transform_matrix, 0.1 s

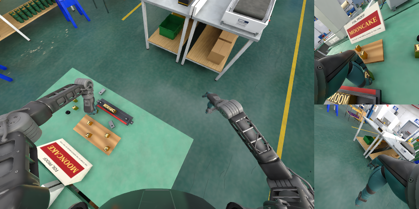R 479 -329 900, 0 0 -100, 100 0 0, 96, tips 15 -12 123, 21 106 124, 4 106 125, -13 107 122. L 452 460 828, -1 0 -100, 100 -5 -1, 11, tips 15 -27 124, 16 -63 125, 6 -44 72, -10 -40 64. Camera 216 0 1565, 36 0 -93, 0 -100 0
right matrix: -0.001 1.000 0.000 0.479 1.000 0.001 0.000 -0.329 0.000 0.000 -1.000 0.900; gripper: 0.096; thumb: 0.015 -0.012 0.123; index: 0.021 0.106 0.124; middle: 0.004 0.106 0.125; ring: -0.013 0.107 0.122
left matrix: 0.047 0.999 -0.007 0.452 0.999 -0.047 0.004 0.460 0.003 -0.008 -1.000 0.828; gripper: 0.011; thumb: 0.015 -0.027 0.124; index: 0.016 -0.063 0.125; middle: 0.006 -0.044 0.072; ring: -0.010 -0.040 0.064

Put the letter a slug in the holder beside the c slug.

right matrix: 0.001 1.000 0.000 0.479 1.000 -0.001 -0.001 -0.330 -0.001 0.000 -1.000 0.900
left matrix: 0.048 0.999 -0.011 0.452 0.999 -0.047 0.004 0.459 0.003 -0.012 -1.000 0.828; gripper: 0.000; thumb: 0.017 -0.044 0.120; index: 0.018 -0.046 0.120; middle: 0.006 -0.044 0.069; ring: -0.010 -0.041 0.061
